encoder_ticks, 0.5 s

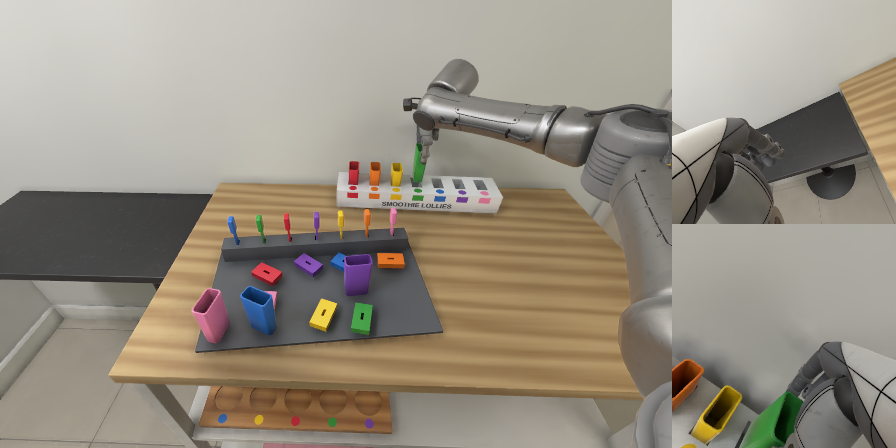R joints 75 65 -75 72 66 -59 54, 813 -491 951, 0 0 -100, 92 -38 0, 30, tips 13 18 134, 16 79 135, 7 48 68, -11 47 60. L joints 61 89 -31 129 82 -85 57, 561 353 1128, 0 0 -100, -100 0 0, 104, tips 9 10 133, 25 -112 135, 7 -113 135, -11 -113 131. Torso joints 640. Base. Head -18 39. Camera 137 -27 1349, 73 -24 -63, -31 -95 0
2897,2792,1200,2871,2794,1375,2667,30,13,18,134,16,79,135,7,48,68,-11,47,60,2740,3061,1695,3514,2977,1082,2695,104,9,10,133,25,-112,135,7,-113,135,-11,-113,131,640,0,0,2048,1840,2493

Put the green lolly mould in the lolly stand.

2881,2780,1201,2857,2789,1388,2671,15,13,48,127,20,51,127,7,48,68,-11,47,60,2740,3061,1695,3514,2977,1082,2695,104,9,10,133,25,-112,135,7,-113,135,-11,-113,131,640,0,0,2048,1842,2494
